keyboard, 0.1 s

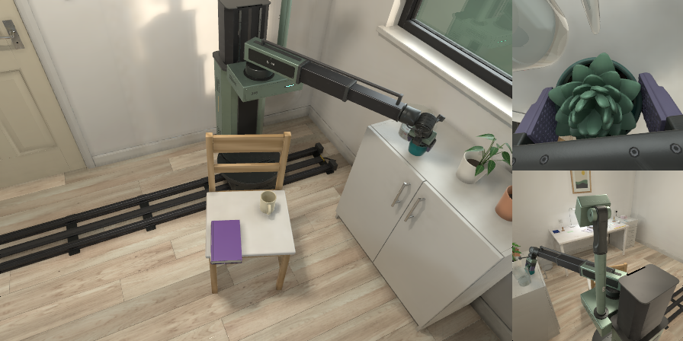R 799 999 1152, 36 87 34, 70 0 -72, 82. Base. Camera 1870, 4 73 68, 100 -6 0

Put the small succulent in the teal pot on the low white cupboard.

> f2 x10
